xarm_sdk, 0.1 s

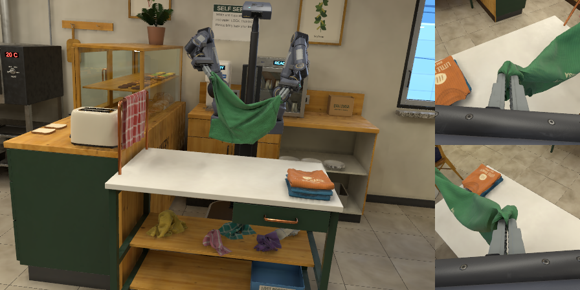R 473 -201 1262, 55 56 -62, 71 -70 0, 3. L 468 179 1177, 66 -46 -59, -57 -82 0, 6. Base. Camera 2510 82 1452, -96 -10 -27, -12 99 6
right.set_servo_cartesian([472.9, -201.4, 1262.5, 179.9, -51.8, 45.6])
right.set_gripper_position(22)
left.set_servo_cartesian([467.7, 178.9, 1177.3, 179.6, -53.7, -34.4])
left.set_gripper_position(49)
base.move(0.0, 0.0, 0.0)

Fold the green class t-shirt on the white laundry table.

right.set_servo_cartesian([477.2, -183.0, 1287.4, 180.0, -52.8, 46.5])
right.set_gripper_position(40)
left.set_servo_cartesian([472.0, 181.0, 1157.1, 179.5, -53.3, -36.4])
left.set_gripper_position(57)
